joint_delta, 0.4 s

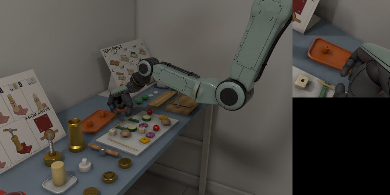R joints 9 9 92 4 -63 2, 646 -55 61, 3 8 -100, 98 -18 1, 8, tips 22 36 129, 24 75 131, 7 52 90, -13 48 80. Torso joints 720. Camera 38 876 577, 43 -83 -36, -89 -46 0

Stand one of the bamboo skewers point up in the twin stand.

R499498497500509500498t500501500i500499500m501500500r500501500
